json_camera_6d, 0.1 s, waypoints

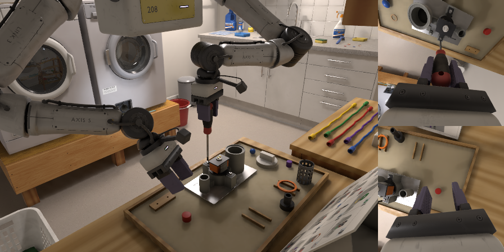R -21 132 666, 59 79 14, -35 42 -84, 46. L 57 -36 828, 4 90 44, -58 38 -73, 33. Base. Camera 570, -4 -90 -43
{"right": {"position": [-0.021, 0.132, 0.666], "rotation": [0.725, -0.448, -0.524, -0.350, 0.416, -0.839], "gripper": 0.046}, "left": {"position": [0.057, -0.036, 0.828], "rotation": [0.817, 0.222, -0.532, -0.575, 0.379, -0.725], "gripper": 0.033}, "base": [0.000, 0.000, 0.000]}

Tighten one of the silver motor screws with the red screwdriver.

{"right": {"position": [-0.020, 0.132, 0.667], "rotation": [0.724, -0.438, -0.533, -0.356, 0.425, -0.832], "gripper": 0.046}, "left": {"position": [0.057, -0.030, 0.829], "rotation": [0.812, 0.223, -0.539, -0.582, 0.378, -0.720], "gripper": 0.000}, "base": [0.000, 0.000, 0.000]}
